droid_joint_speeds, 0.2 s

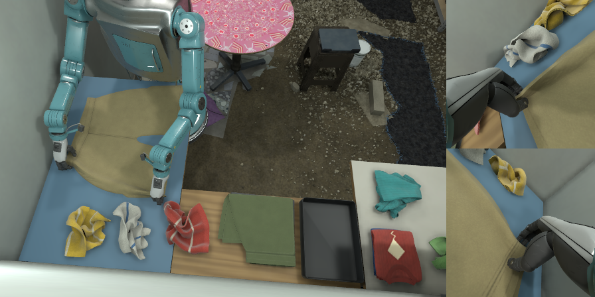R joints 49 8 -26 70 12 -68 16, 654 -148 16, 0 0 -100, 99 12 0, 41, tips 15 17 124, 21 73 126, 4 73 125. L joints 49 15 -15 66 10 -66 17, 671 287 12, 0 0 -100, -99 -16 0, 3, tips 18 -42 119, 20 -59 123, 4 -61 122. Torso joints 251. Base. Camera 892 619 1213, -39 -11 -92, -31 95 2

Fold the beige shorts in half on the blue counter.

[-0.05, 0.03, 0.01, 0.10, 0.00, -0.04, 0.01, 0.66, 0.000, 0.006, 0.002, 0.000, -0.020, 0.000, 0.000, -0.015, 0.000, -0.06, 0.01, 0.00, 0.08, -0.01, -0.02, 0.02, 1.00, 0.000, -0.014, -0.005, 0.000, 0.015, -0.004, 0.000, 0.014, -0.001, 0.000, 0.000, 0.000, 0.00]
